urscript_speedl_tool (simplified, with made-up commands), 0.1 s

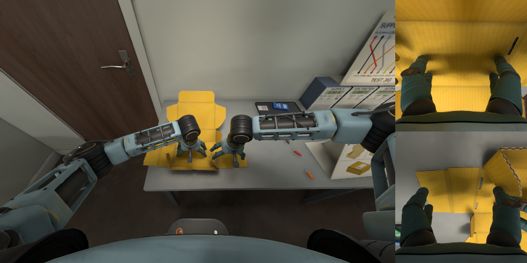R 136 531 287, 1 99 15, -100 1 2, 112, tips 18 -66 131, 19 64 132, -19 71 129, -19 -66 131. L -29 568 320, 0 99 13, -100 0 2, 112, tips 19 66 131, 19 -67 131, -19 -67 131, -19 66 131. Base. Head 0 52. Camera 1355, 0 79 62, 100 0 0

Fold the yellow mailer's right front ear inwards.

right: speedl(in_tool([0.003, 0.003, 0.000, 0.00, 0.00, 0.00]), a=5)
right: rq_move(0)
right: set_thumb([0.000, 0.000, 0.000])
right: set_index([0.000, 0.000, 0.000])
right: set_middle([0.000, 0.000, 0.000])
right: set_ring([0.000, 0.000, 0.000])
left: speedl(in_tool([0.000, 0.000, 0.000, 0.00, 0.00, 0.00]), a=5)
left: rq_move(23)
left: set_thumb([0.000, 0.000, 0.000])
left: set_index([0.000, 0.000, 0.000])
left: set_middle([0.000, 0.000, 0.000])
left: set_ring([0.000, 0.000, 0.000])
set_base([0.000, 0.000, 0.00])
set_head([0.00, 0.00])
